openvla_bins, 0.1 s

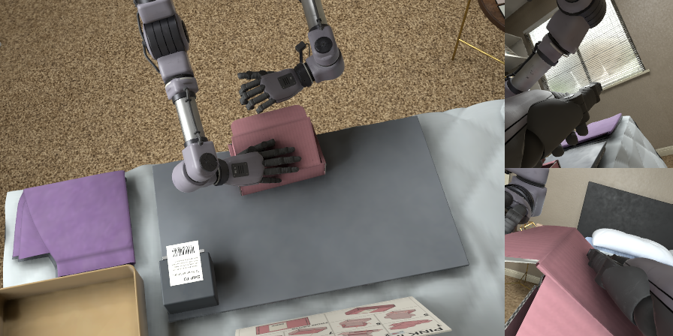R 20 -10 1678, 36 5 93, 92 -20 -35, 30, tips 55 104 74, 30 144 97, 5 154 102, -20 144 99, -37 92 108. L 0 -180 1730, -60 45 66, 69 -13 72, 0, tips 65 -95 80, 24 -81 105, 5 -84 111, -14 -78 106, -33 -69 91. Base. Camera 2216, -9 -48 -87

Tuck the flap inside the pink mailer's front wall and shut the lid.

128 128 128 128 128 128 79 128 128 128 128 128 128 128 128 128 128 128 128 128 128 128 129 130 129 128 128 128 0 128 128 128 128 128 128 128 128 128 128 128 128 128 128 128 128 128 128
